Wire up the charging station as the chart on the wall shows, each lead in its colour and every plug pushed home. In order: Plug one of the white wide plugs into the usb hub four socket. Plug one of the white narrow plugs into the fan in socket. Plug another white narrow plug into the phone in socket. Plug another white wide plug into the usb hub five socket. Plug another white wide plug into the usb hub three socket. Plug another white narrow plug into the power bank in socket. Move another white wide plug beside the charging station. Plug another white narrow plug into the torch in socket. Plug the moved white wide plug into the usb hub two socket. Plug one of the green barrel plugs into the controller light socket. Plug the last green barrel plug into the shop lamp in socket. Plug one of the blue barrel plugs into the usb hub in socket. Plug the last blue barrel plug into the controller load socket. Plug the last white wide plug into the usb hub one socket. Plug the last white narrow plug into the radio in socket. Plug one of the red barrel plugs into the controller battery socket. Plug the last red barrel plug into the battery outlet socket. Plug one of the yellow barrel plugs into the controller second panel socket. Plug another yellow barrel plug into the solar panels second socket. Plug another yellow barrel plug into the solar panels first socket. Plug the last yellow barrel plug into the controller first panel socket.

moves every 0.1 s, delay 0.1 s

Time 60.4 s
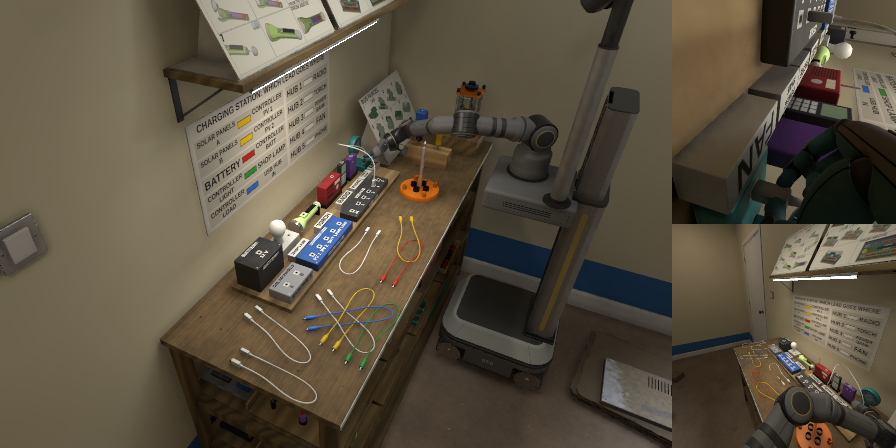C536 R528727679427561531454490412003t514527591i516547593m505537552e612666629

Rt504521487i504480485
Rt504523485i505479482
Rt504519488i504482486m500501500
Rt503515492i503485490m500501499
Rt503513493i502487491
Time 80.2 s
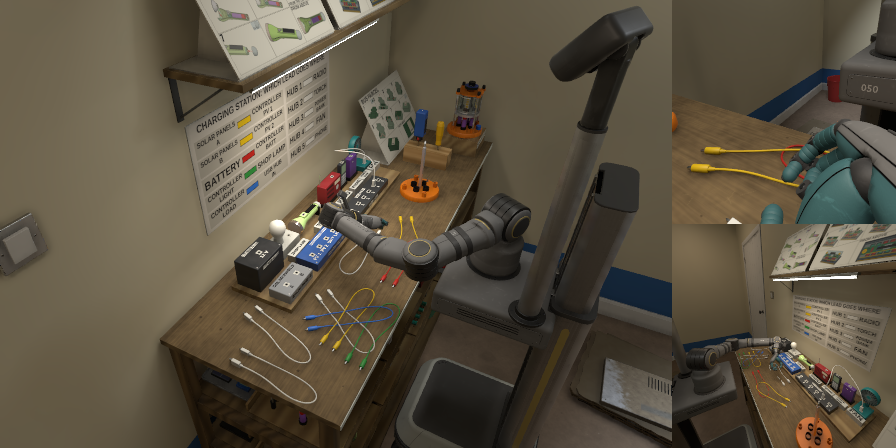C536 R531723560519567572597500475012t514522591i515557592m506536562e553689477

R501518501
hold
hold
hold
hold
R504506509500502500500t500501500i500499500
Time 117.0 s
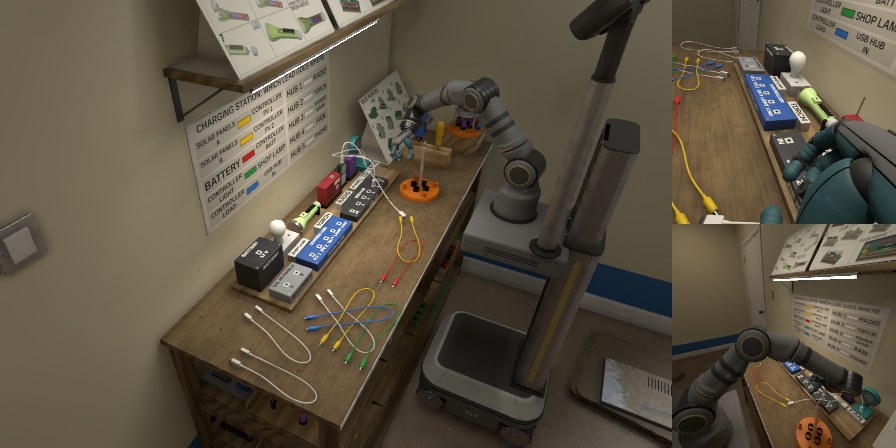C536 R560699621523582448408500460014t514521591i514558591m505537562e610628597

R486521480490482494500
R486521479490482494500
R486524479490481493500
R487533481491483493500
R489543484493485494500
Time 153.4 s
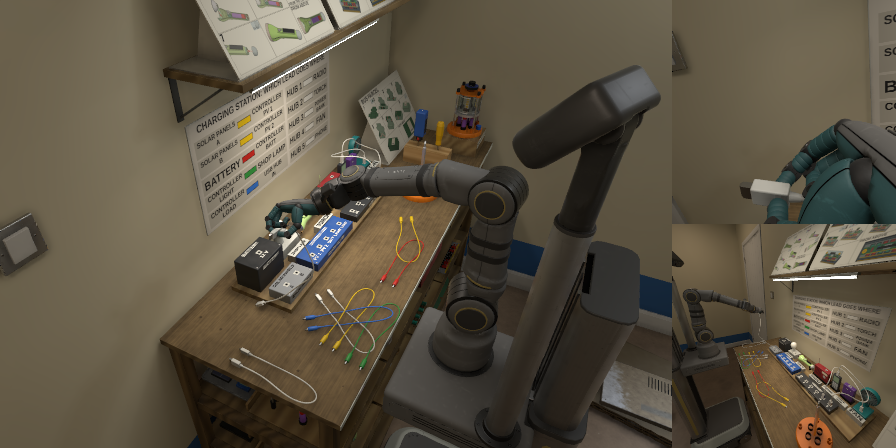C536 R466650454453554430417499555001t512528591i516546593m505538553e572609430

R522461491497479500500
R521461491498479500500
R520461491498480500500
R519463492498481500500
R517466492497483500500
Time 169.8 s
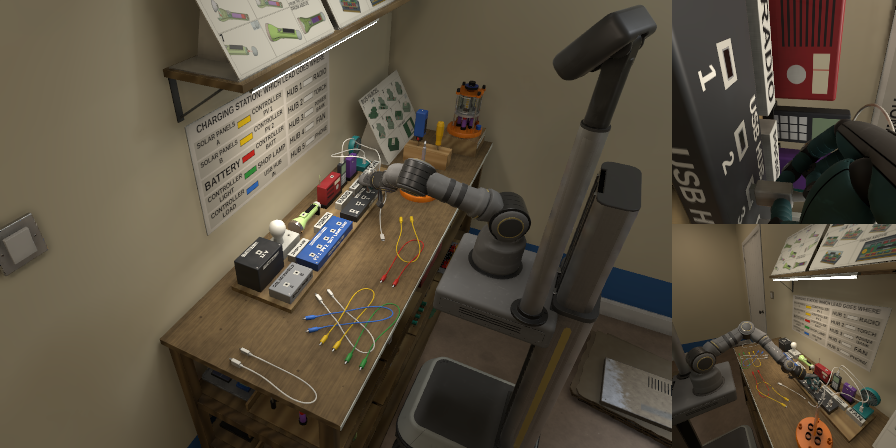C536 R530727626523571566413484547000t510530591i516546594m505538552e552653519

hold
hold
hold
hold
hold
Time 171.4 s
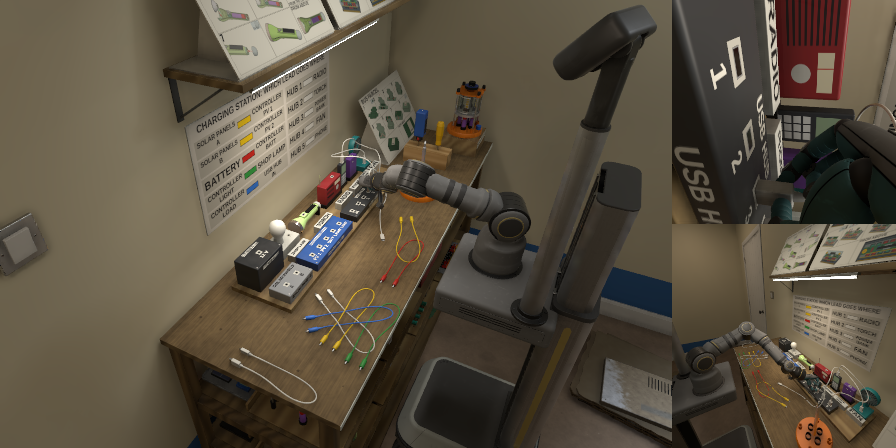C536 R531728626523571566413484547000t510530591i516546594m505538552e552654520

R502504500
R501502500
R501500500
R501499500
R501498500
R501497500
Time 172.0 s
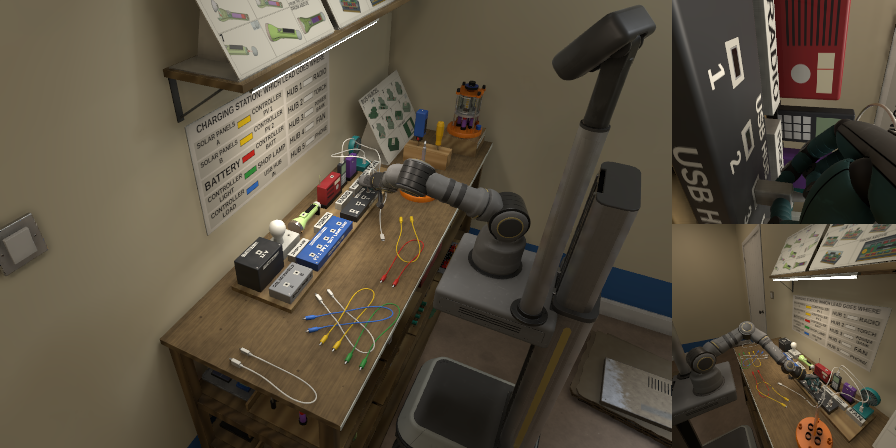C536 R531728626523572566413484548000t510530591i516546594m505538552e552654520

hold
hold
hold
R501500500t507523484i505477480m500500501
R501501500t505513492i502489489m500499504
Rt503498498i499505496m500499507
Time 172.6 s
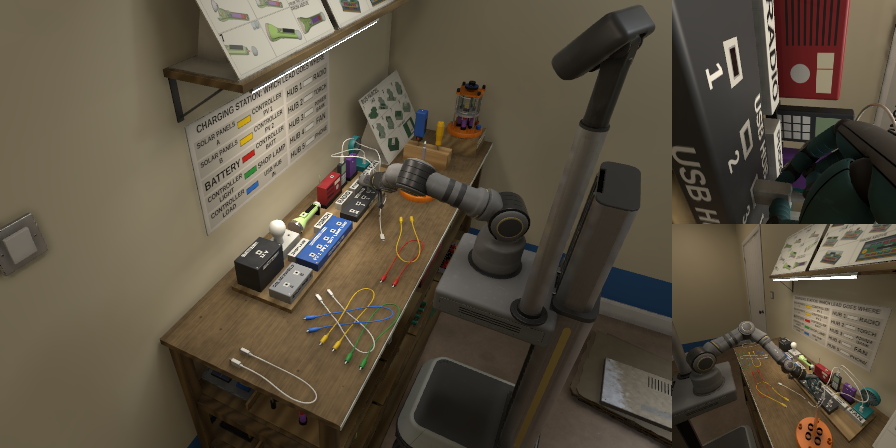C536 R531728626523572566413485548000t511530592i516546594m505538553e552653520

R500501499t503491499i499512498m500500507
R498498496t503489500i498512499m500501507
R497492493i498510500m500500507
R496481489499500500500t500497500i499503500m500500505
R495470486497499499500m500500501
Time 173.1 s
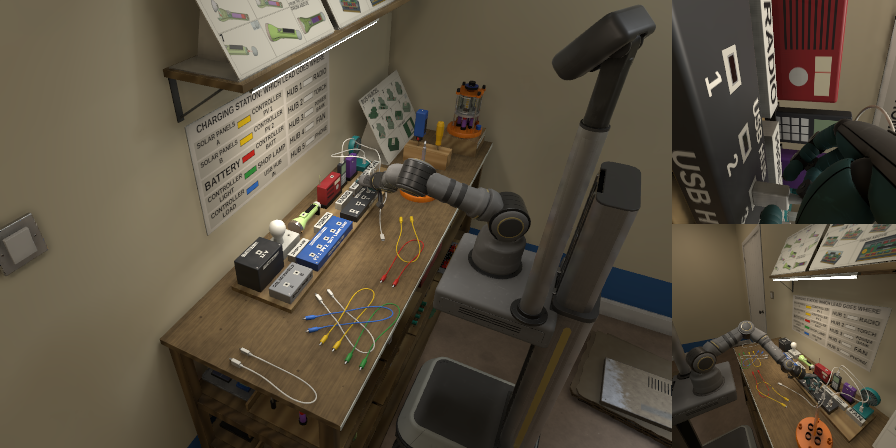C536 R530727625524572566413485548015t515520591i514559591m505537563e552653519

R496457487494499498500m500500499
R497448491490499497500i500499500
R500442495487500497500
R503439498486500498500
R510441497484499500500
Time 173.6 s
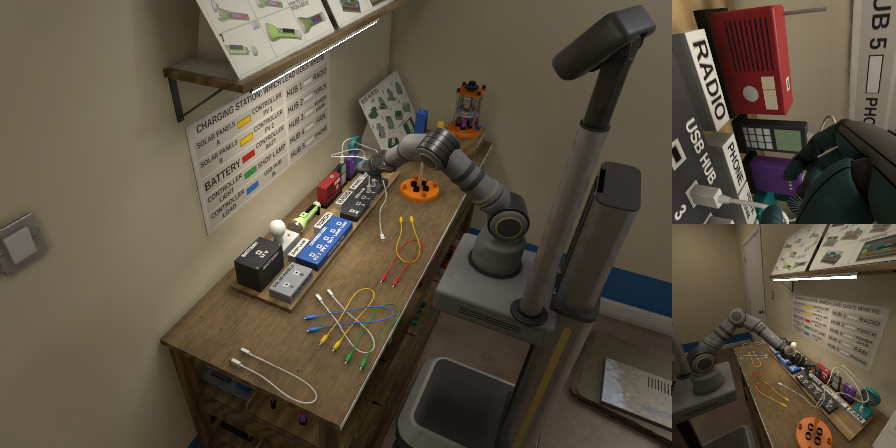C536 R529709620525578557413493548014t514521590i514558592m505537563e564633520

R517446495483499503500
R523457491481499506500
R526470487480499508500
R528481485480499510500
R530487485480499511500
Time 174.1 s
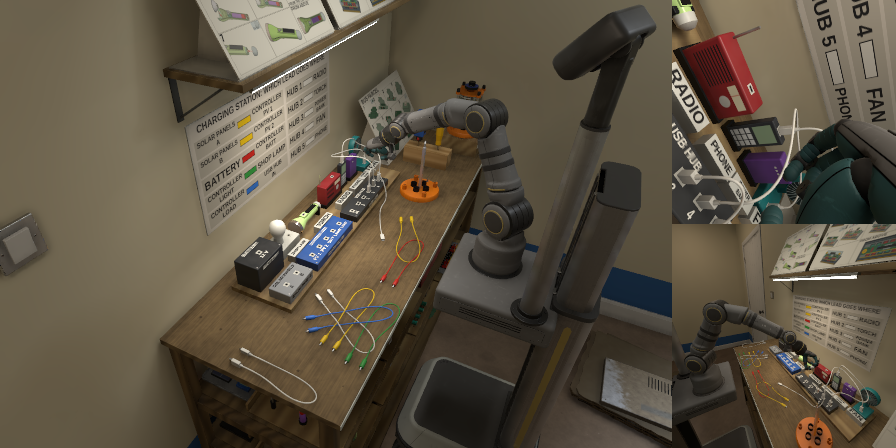C536 R537691616520591536413500549014t514521590i514558592m505537563e594617532

R530489486480499511500
R530490486479499511500
R529491486480499510500
R527491487482500510500
R523493489484500509500
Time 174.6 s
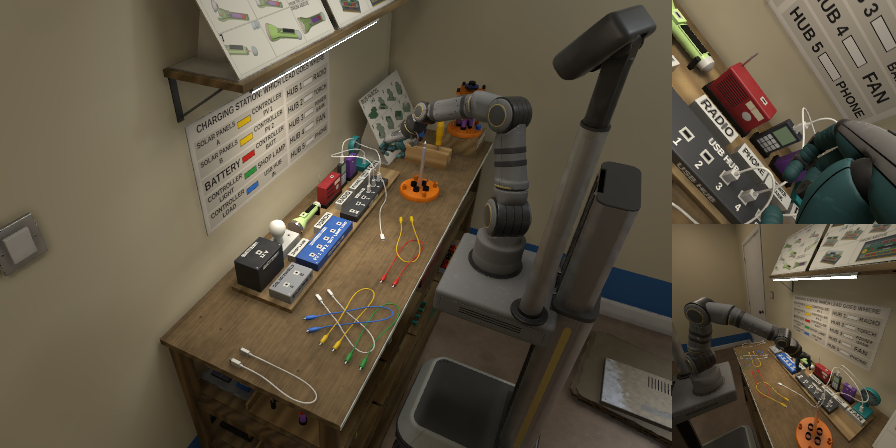C536 R549687608506599510412500547014t514521590i514558592m505537563e609614531

R518495492487500507500
R511497495
R505498498496500502500
hold
hold
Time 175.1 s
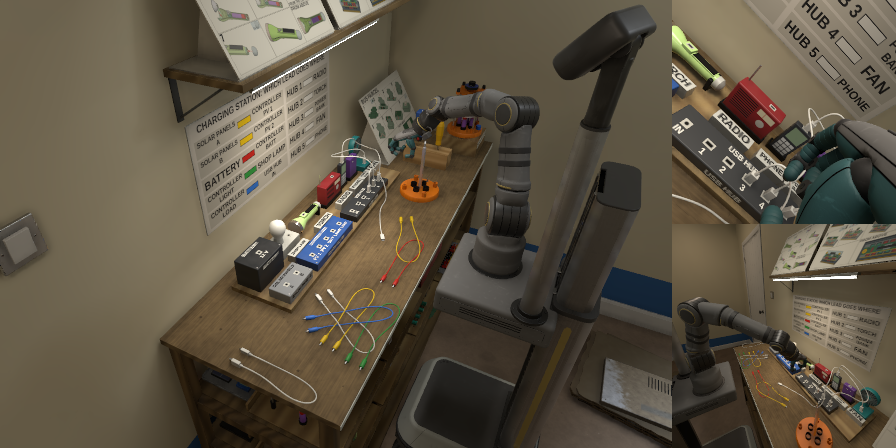C536 R555685605498600496412500547014t514521590i514558592m505537563e613614530

hold
R498502497497498502500t500501500i500498500
R496505493493496503500t500505499i501495498m500500498
R493507489489492505500t500502499i500498499m500500499
R491509486486490506500t500501500i500501500
R489510484484489507500t500499501i500502501m500500501
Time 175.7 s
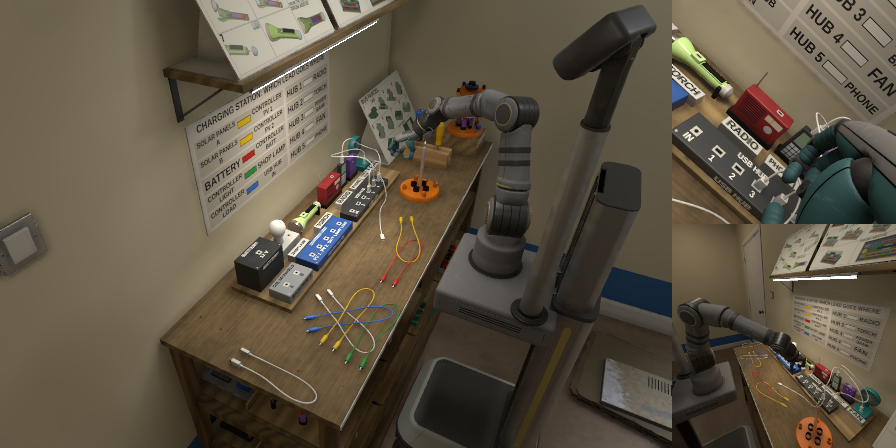C536 R554686603495599490410500544010t514523590i515555590m505537561e614615533

R489511483483489507500
R489512482483489506500
R489513483482488506500
R489515482482488505500
R489518483482488504500
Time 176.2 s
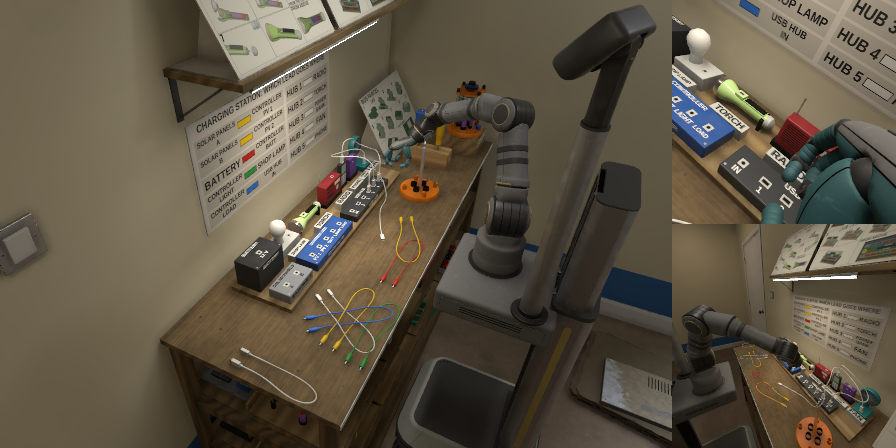C536 R549691595490593466404500529012t514523591i515557591m505537562e615621542

R489521482482489503500
R489523482482489503500
R489525482482489502500
R489527482482488502500
R489530482482488501500
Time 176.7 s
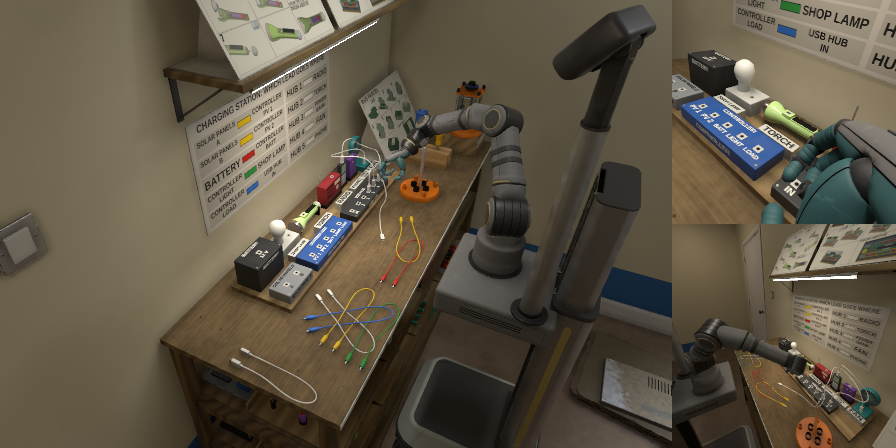C536 R545699587493580441401500512012t514522591i515557591m505537562e614631554

R489533483482489501500
R490541484484490500500
R491548487486492500500
R494551491
R497548495496497500500
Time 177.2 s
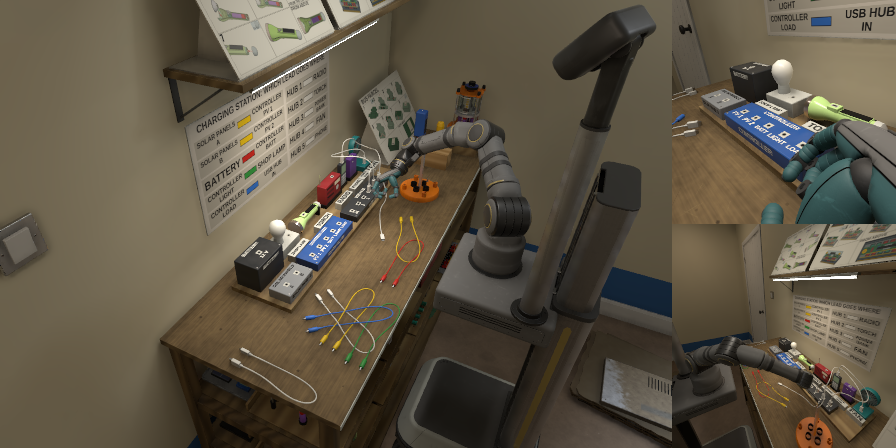C536 R541714579503563423400500496012t514522591i515557591m505537562e607648565

R499538498
R500528499
R500517500
hold
hold
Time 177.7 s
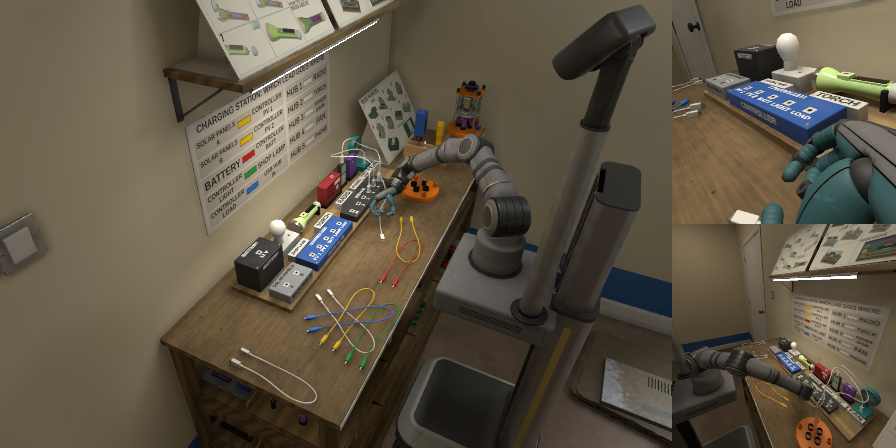C536 R540729578505560420400500493012t514522591i515557591m505537562e604660568

hold
hold
R499505492500501500500
R498512482500502500500
R497520472500503500500
R497525468500503500500
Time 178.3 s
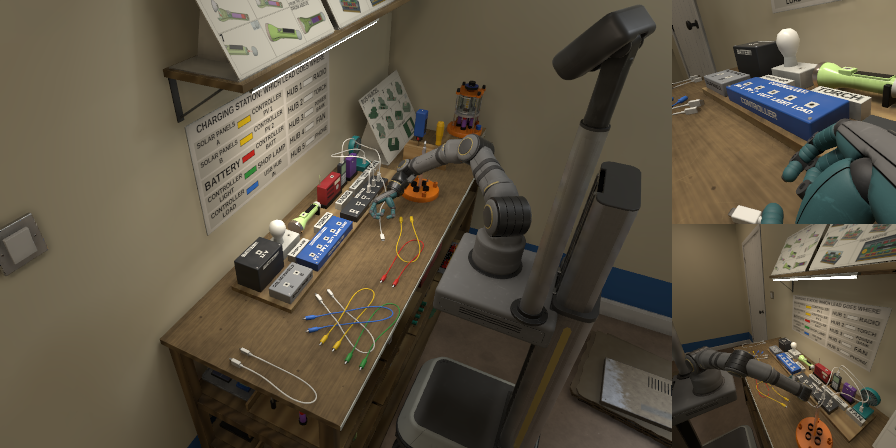C536 R540731576504560420400500494012t514522591i515557591m505537562e605660568

R497527473
R498526482
R499521491
R500514497
R500507499
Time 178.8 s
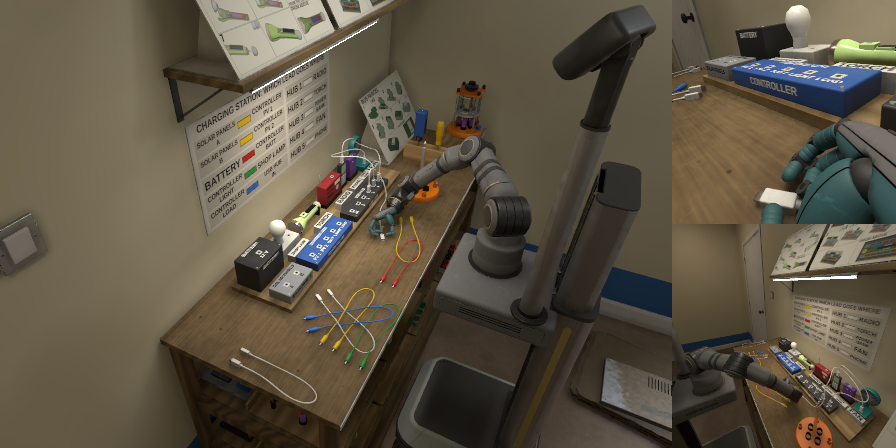C536 R539742566502560420400500497012t514522591i515557591m505536562e606662569

R500504500
hold
Rt499499500
hold
hold
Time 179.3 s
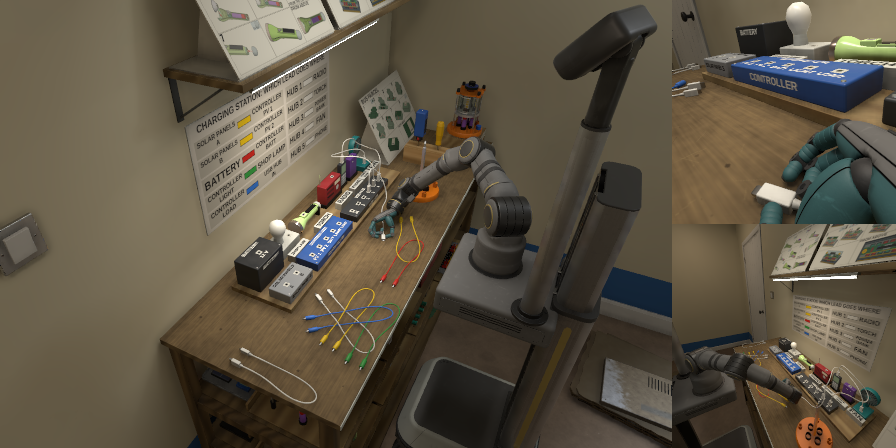C536 R539743566502561421400499497012t515522590i515557591m505536562e606663569

R500499500
R501496500
R503496500
R506497501
R506502501
R504506501
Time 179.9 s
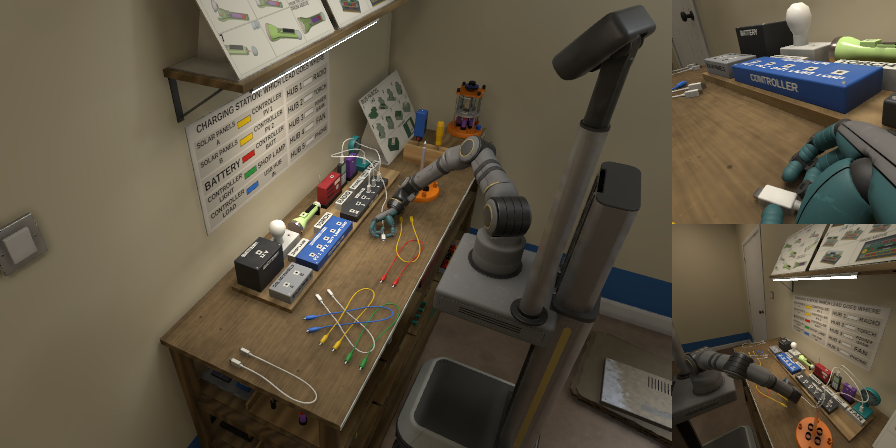C536 R540742566502561420400500497013t514522590i515557591m505537562e606661568

hold
R500504500
hold
hold
Rt500505500i500495500
hold
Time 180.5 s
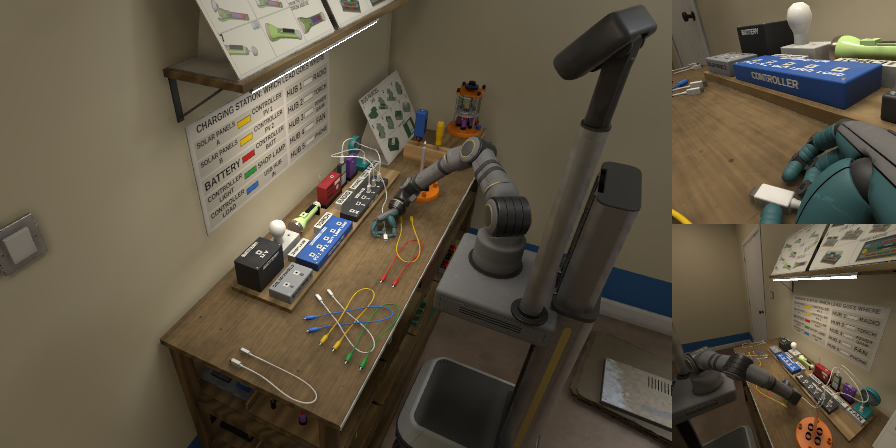C536 R541743566502561421400499497013t515522590i515557591m505536562e607662569

hold
Ri500495500
Rt499497500
Ri501495500
Rt499498500i500499500
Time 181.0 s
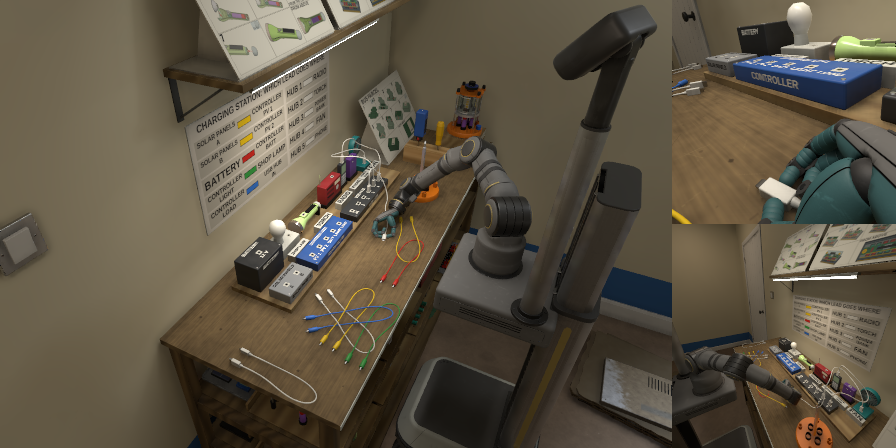C536 R540743566502561421400499497006t515525590i515551592m505536562e607662569

Rt500505499i501496498m500500499
Rt500510496i501492495m500500497
Rt501513495i502490494
hold
Rt501512495i502490495m501500497
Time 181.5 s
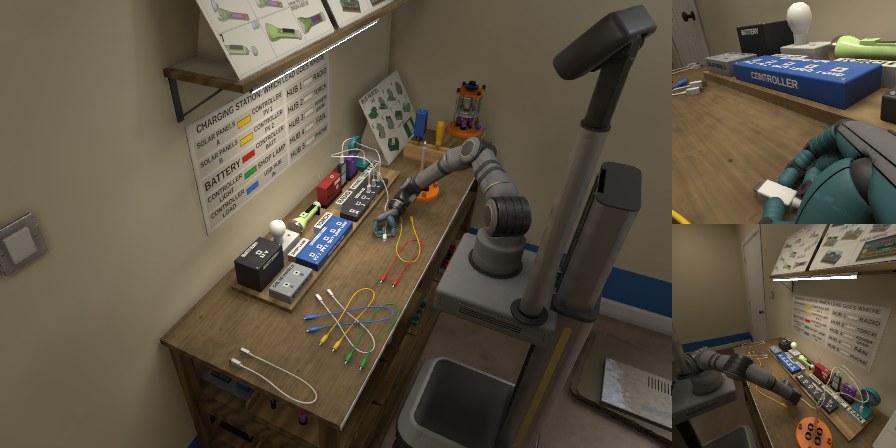C536 R540743566502561421400499497004t515526590i515548591m505537560e607662569

Ri502490494
hold
R501502500m500500497
R501500500
R501494500
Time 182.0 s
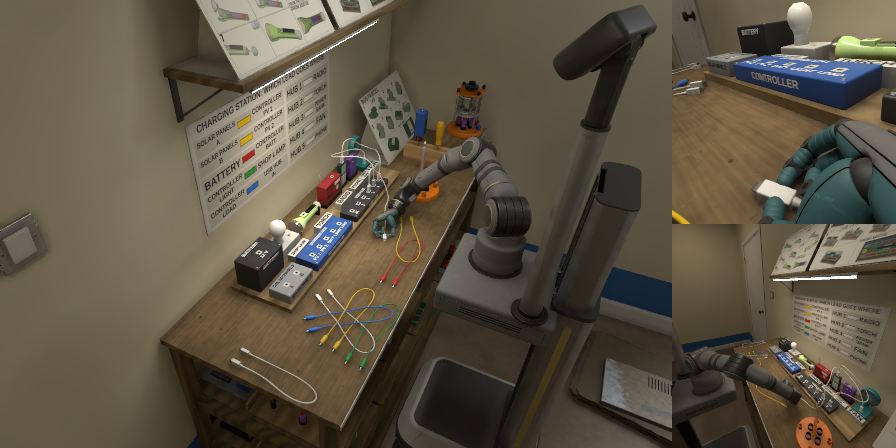C536 R540743566502561421400499497004t515526590i516548591m505538558e607662569

R501486500i501489494m501500498
R500476500t501511495i501490495m501500498
R500467500t501509496i500491495m500500498
R499465500i499491495m500500498
R499468500t501510496m500500498
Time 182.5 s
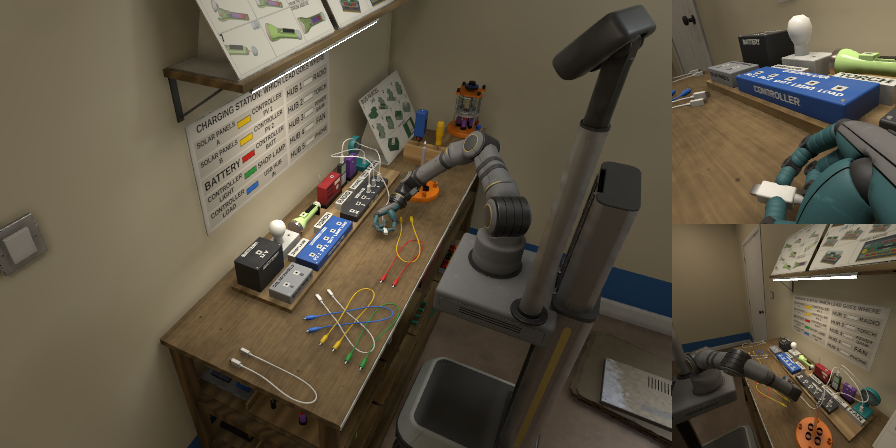C536 R541735566502561420400500497004t514527590i516548592m505538555e608657568

R500477500t501511495i502489494
R500487500t502513494i503488493
Rt501509496i502491495m500499499
Rt501506498i500494497
hold
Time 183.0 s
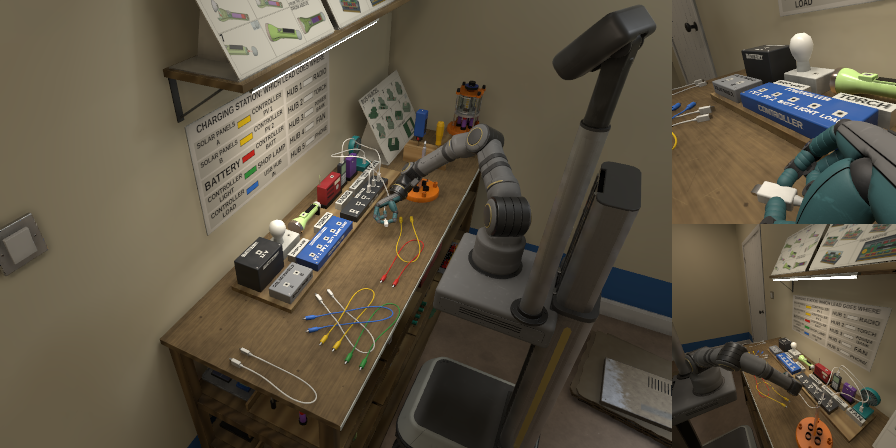C536 R541727566502560420400500497004t514527590i515548592m505538553e609651566

hold
R500489500
R500477499
R499460497503498500500
R499451495507495500500t501507497i502493496
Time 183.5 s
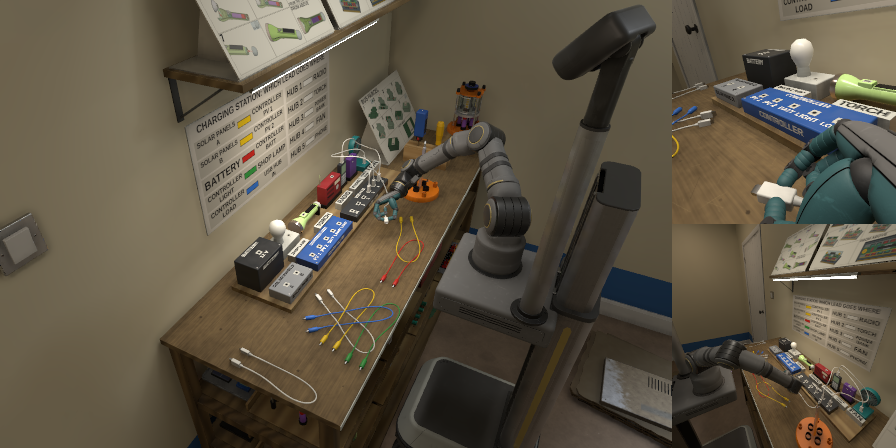C536 R541723566502561420400500497004t514527591i515548592m505538553e609649565

R498450492512492500500t501508496i502492495
R498454489515489501500t501509496i502491494
R497460488516488501500t501511495i501490493
R497462487517488502500t501512495i501489493
R497463487517488503500t502513494i502488492
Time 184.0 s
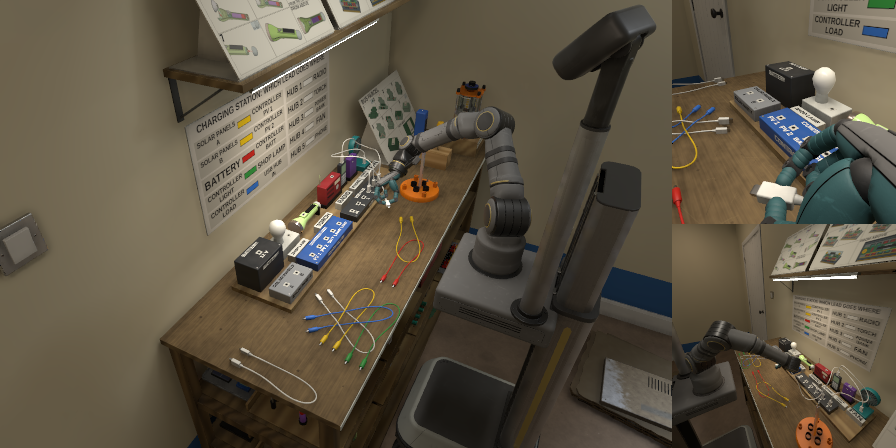C536 R540704563511574434401501484003t514527590i516548592m505538553e610633555

R498464487517487503500i503487492
R497464487517487504500
R497465487516487504500
R497465488516488505500
R498465488516488505500
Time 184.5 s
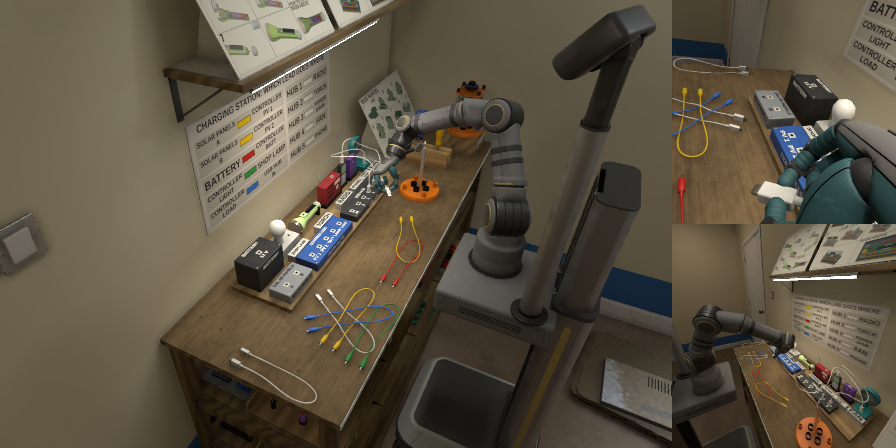C536 R539690558517589457406502467003t514527590i515548592m505538553e609621542

R498467488515488506500
R498470488513489505500t501509496i502491495
R498475491511491505500t501511495i502489494
R498480493508493504500t500507497i501493496
R499488496505496503500t500506497
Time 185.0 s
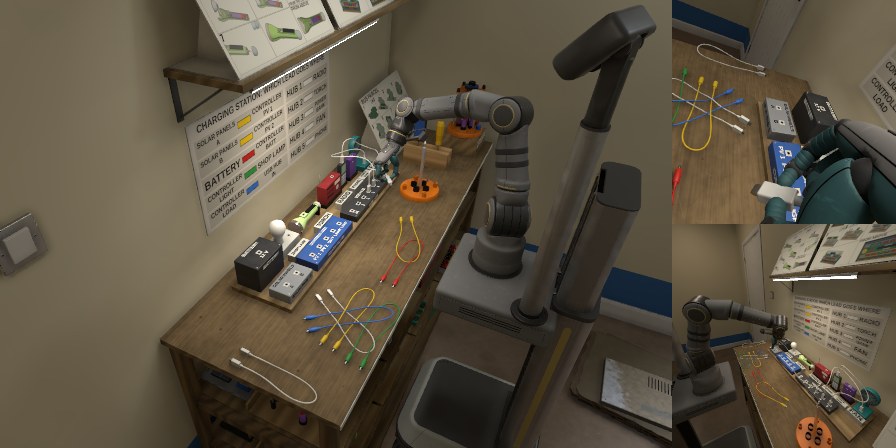C536 R538677554515597479412503453003t514527590i515548592m505538553e609613529

R500494498502498501500
hold
hold
hold
B500498500
B500491500
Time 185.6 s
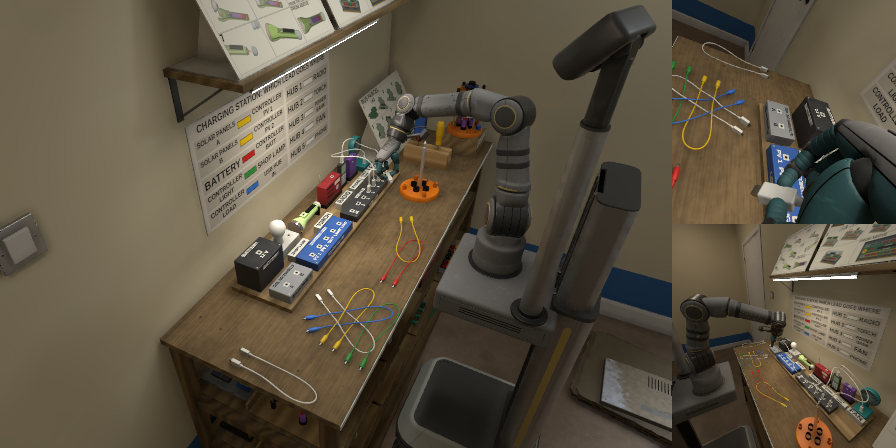C536 R538675553514597482413503451004t514527590i515548592m505538553e609612525

B500481500
B500470500
B500460500
B501451500
R500500502 B501444500
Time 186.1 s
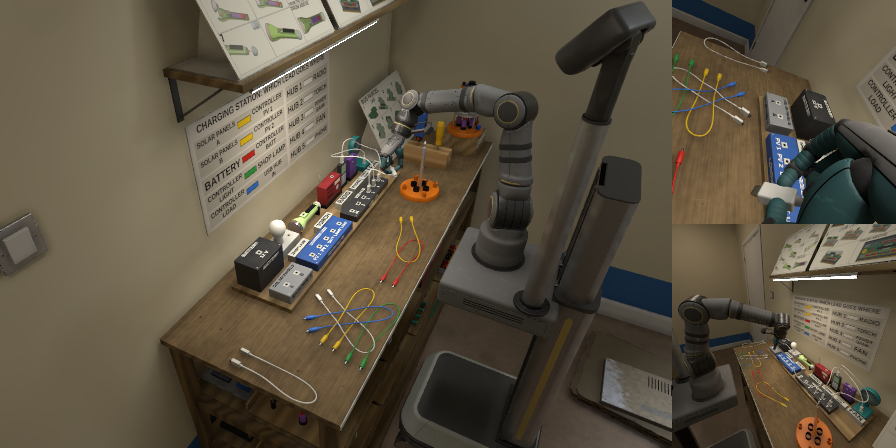C536 R543675563514597482413503451004t514527590i515548592m505538553e614612535

B501438500
B500433500
B500430500
B500428499
B501427499
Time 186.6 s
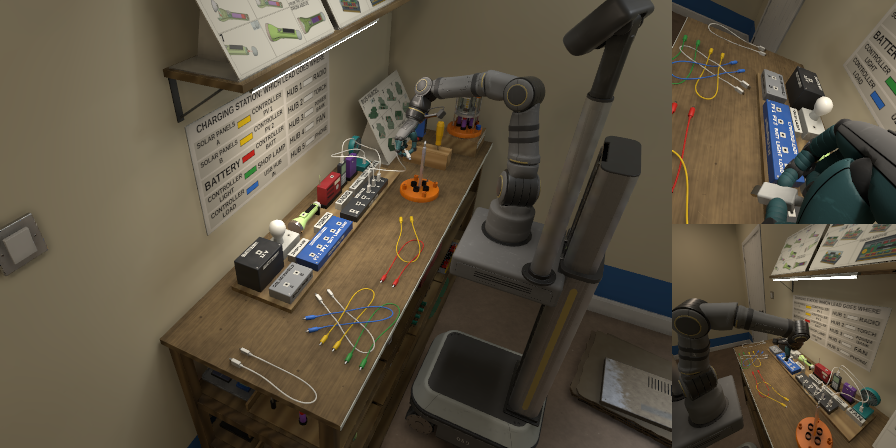C536 R558675592514597482413503451004t514527590i515548592m505538553e629612564

B501429500
B501432500
B500437500
B500443500
B500451500
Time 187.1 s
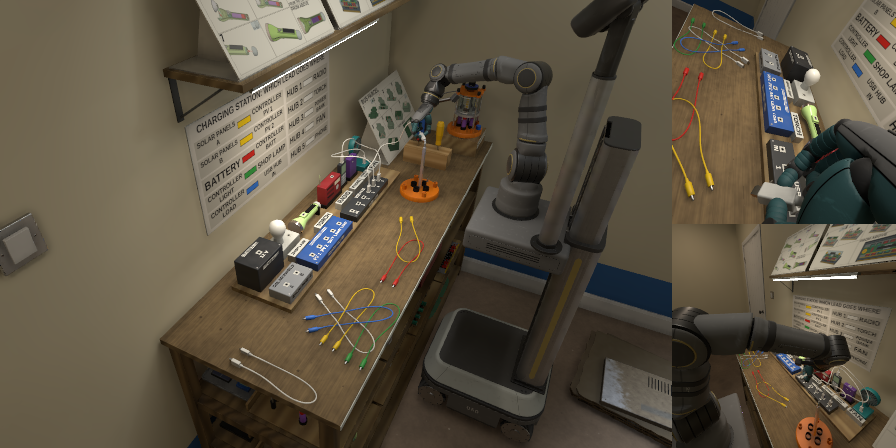C536 R575675624514597482413503451004t513527590i515548592m505538553e645612595

B501459500
B501468500
B500478500
B500489500
hold
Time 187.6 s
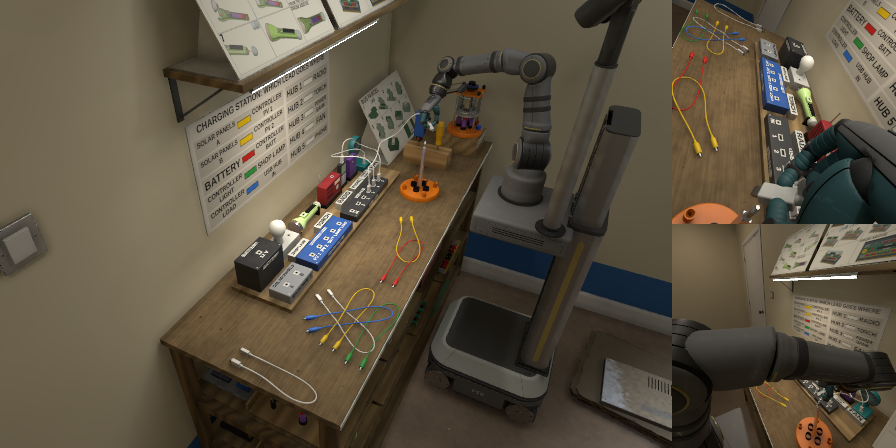C536 R584675641514597482413503451004t513527590i515548592m505538553e655612612

hold
hold
hold
R493505498503497502500
R486511495506494504500
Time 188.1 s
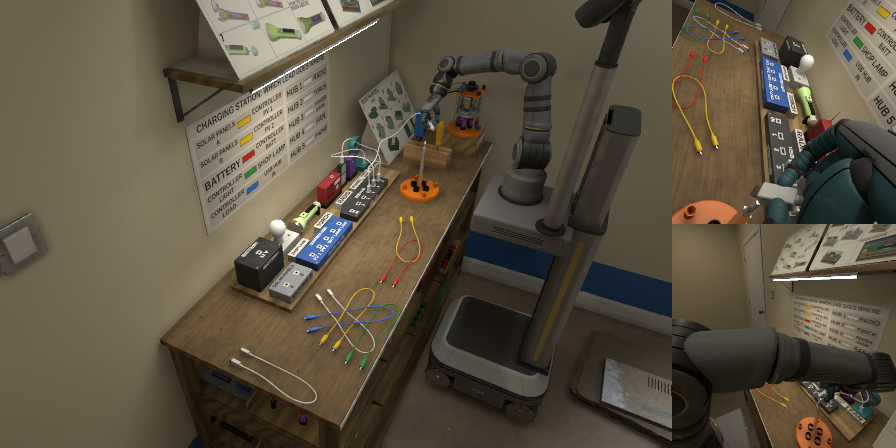C536 R584675641514597482413503451004t513527590i515548592m505538553e655612613

R479519495510490506500
R477524499512489508500
R476527501514488509500t501508497i502491495
R476527502514488510500t501509496i502490494
R474526503515487511500t501511495i502489493
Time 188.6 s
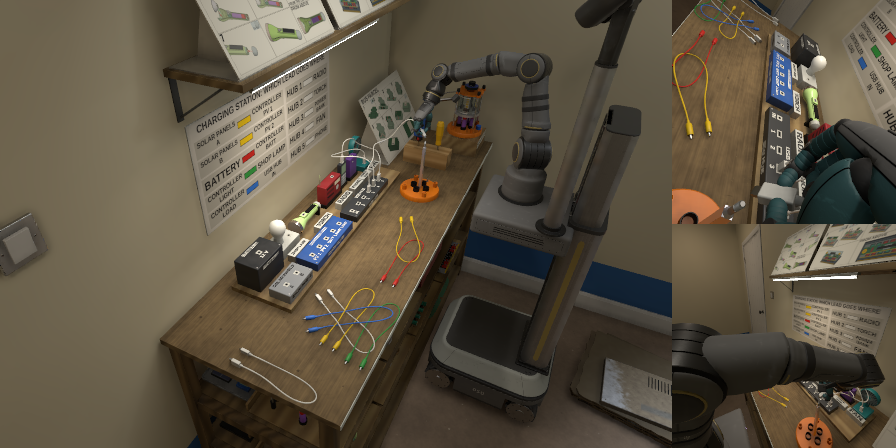C536 R577683641507600497419503441004t513527590i515548592m505538553e653613616

R471523505514487512500t502512495
R466519507514487512500t502513494i502488492
R461515510513488512500i498489493
R455511513513488513500
R450508515512488514500i502487492
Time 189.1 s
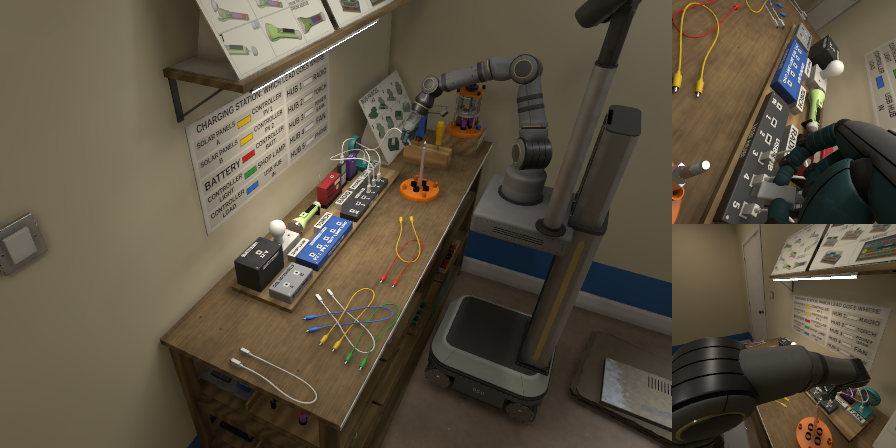C536 R563692644490598516431505427003t512528590i516548592m505538553e650618624

R447505517512487514500
R445504518511487514500
R444503519511487514500
R444504520510488515500
R444506521509489514500
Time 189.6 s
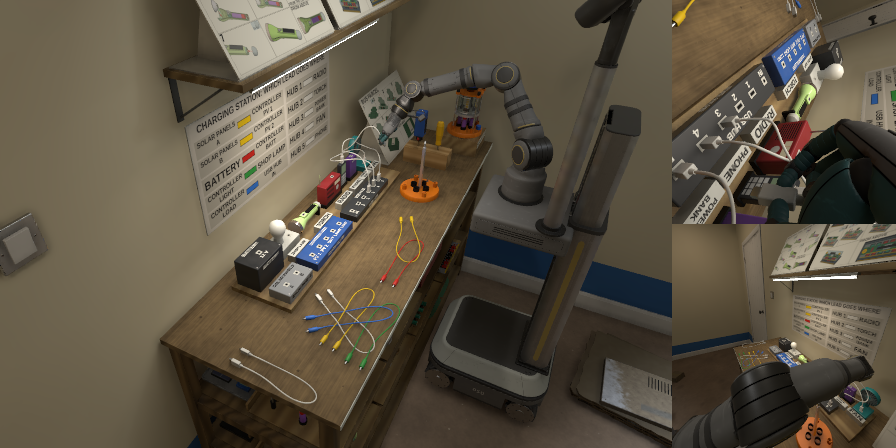C536 R541695651467590528445506417003t512528590i515548593m505538553e639629635

R445510521508490513500
R452514520505493509500
R461517518
R472515514502499503500
R480512510
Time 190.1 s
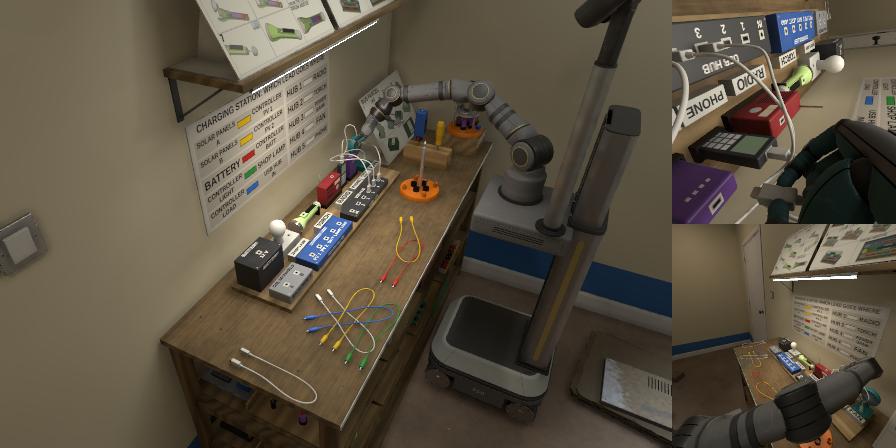C536 R519699659450581531456507410003t512528590i515548593m505538553e623647640

R489507506
Rt504511495i503488492
R499501502t503507497i502492495
Rt503506498i502493496
hold
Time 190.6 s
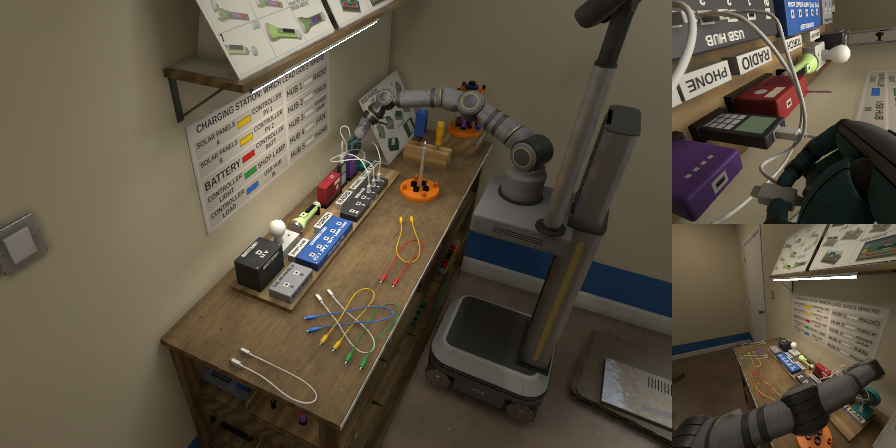C536 R513702662449580532456507411003t513527591i515548593m505538553e617653639

hold
hold
R502503501498501503500
R504508501497502506500
R506512502496503508500
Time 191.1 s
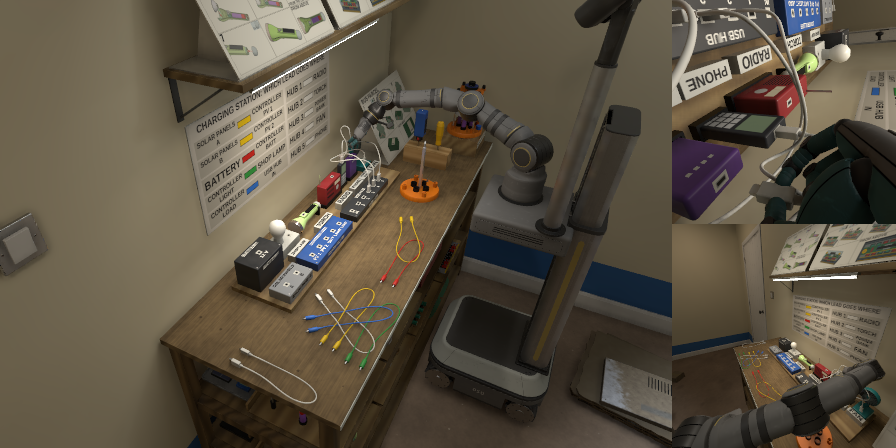C536 R513702662448580532456507411003t514527591i517548592m505538553e617653639

R506514502496503508500
R503512501497502506500
R501510500
R500507499
R500503500
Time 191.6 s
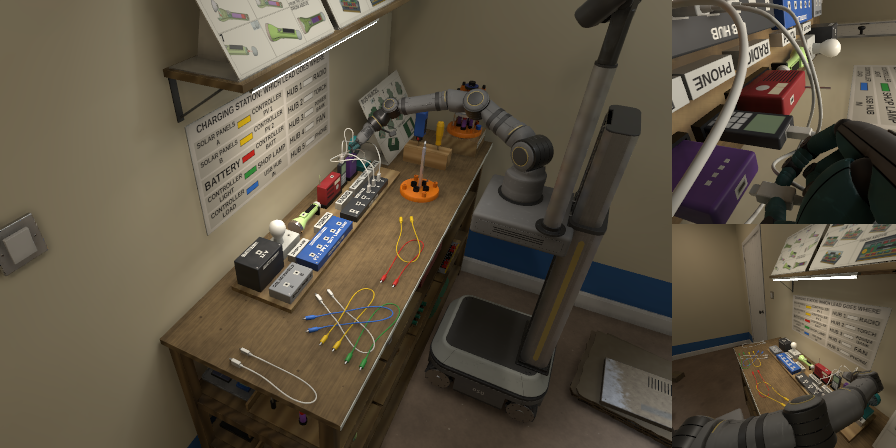C536 R515707663442576530452498412003t514527591i517548592m505538553e623654644

hold
hold
hold
R498502500500499501500
R496504500500499502500
R495504500500499502500
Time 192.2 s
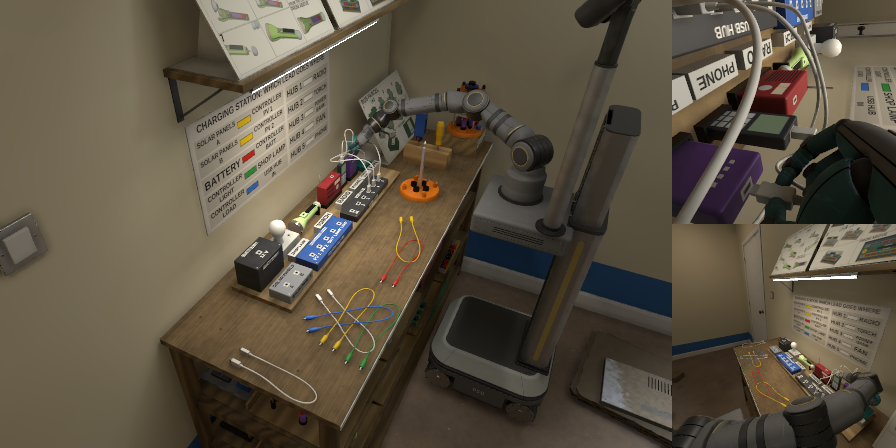C536 R514709662441576529453498412003t514527591i517548592m505538553e623655644

R496503500
R497502499
R497502499
R498502500
R499503500
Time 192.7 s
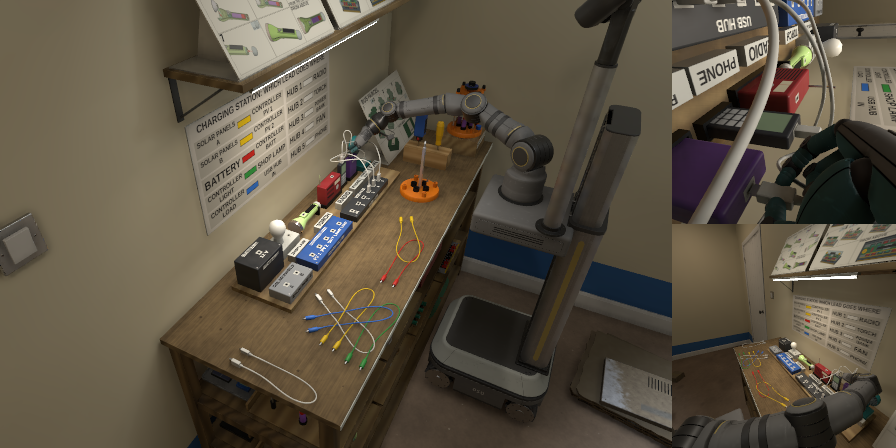C536 R513710662440575529453497412003t514527591i517548592m505538553e622657644

R501503500
R502504500t501507497i500493496
Rt501508496i500492495
Rt502509496i501491495
Rt502511495i502490494
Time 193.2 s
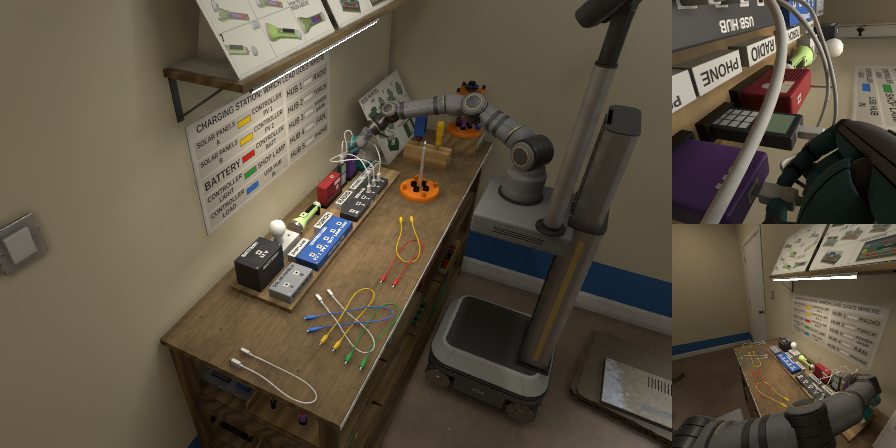C536 R513711662440575529453497412004t513527590i515548592m505538553e622658644

Rt503512495i503488493
Rt503513494i502487492
hold
hold
R500503501t503516492i503485490
R500504501t504522486i505479484m500500501
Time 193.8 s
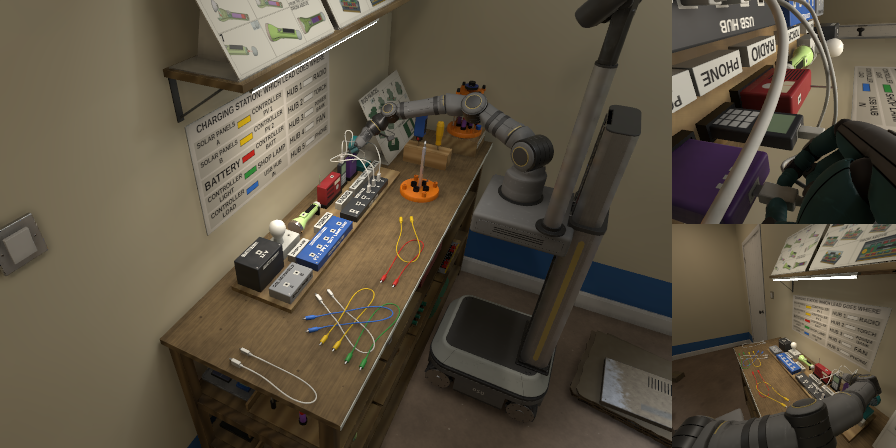C536 R513711662440575529453497412003t514527590i515548592m505538553e622658644

R500505501t504524485i505478482
R501506501500500500500t504524484
R501507501t505524484
R501507502m500500499
hold
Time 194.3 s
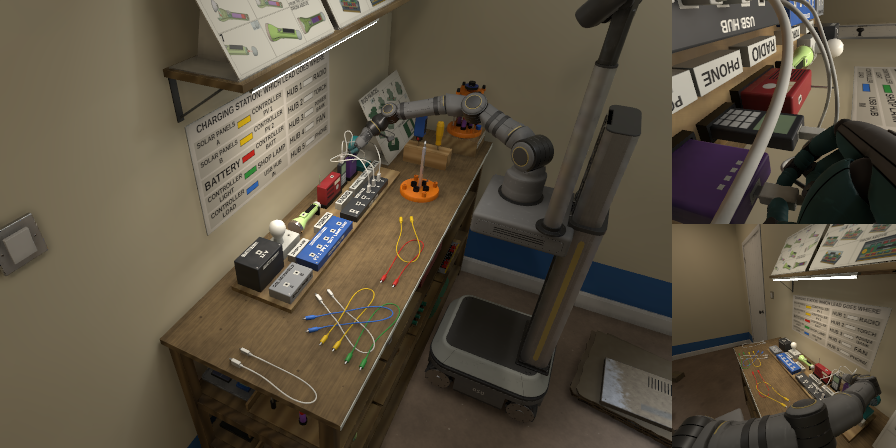C536 R513711662440574529453497412003t513528590i515549592m505538553e622658644

hold
R501507502
R501508503
R501510503
hold
